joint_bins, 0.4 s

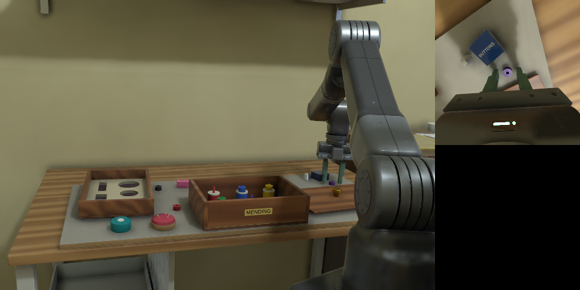R joints 34 63 53 0 64 4, 574 -426 31, 0 0 -100, -61 -79 0, 39. Torso joints 453. Base. Camera -307 580 421, 82 -52 -22, -53 -85 4

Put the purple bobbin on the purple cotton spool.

128 129 128 128 127 127 89 128 128 128 128
